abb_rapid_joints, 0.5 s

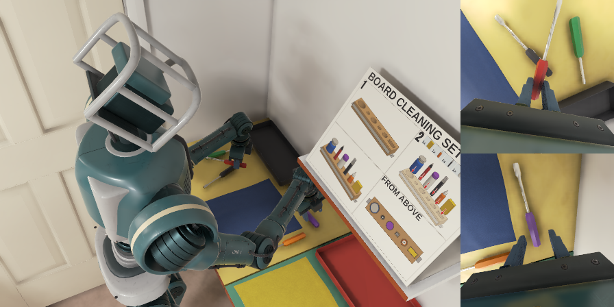R joints 39 -6 -38 56 11 -78 118, 560 -13 825, 26 2 -97, 96 12 26, 46. L joints 12 2 3 97 -5 -110 -43, 423 279 844, -1 11 -99, 61 79 8, 19. Torso joints 491. Base. Camera -68 -767 2078, 28 64 -72, 91 -41 -1
T_ROB_R: MoveAbsJ [39.0,-6.5,-37.7,55.8,10.8,-78.3,118.2], vmax, fine, tool0;
T_ROB_R: g_MoveTo 45.5;
T_ROB_L: MoveAbsJ [12.3,2.0,3.0,97.4,-5.4,-109.8,-42.7], vmax, fine, tool0;
T_ROB_L: g_MoveTo 18.7;
Set_torso [491.3];
Set_base [0.0,0.0,0.0];

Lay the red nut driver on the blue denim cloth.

T_ROB_R: MoveAbsJ [39.0,-6.4,-37.7,56.0,10.8,-78.4,118.2], vmax, fine, tool0;
T_ROB_L: MoveAbsJ [9.9,-3.0,-17.8,100.8,-1.5,-112.2,-55.1], vmax, fine, tool0;
T_ROB_L: g_MoveTo 0.1;
Set_base [-0.2,0.1,0.0];
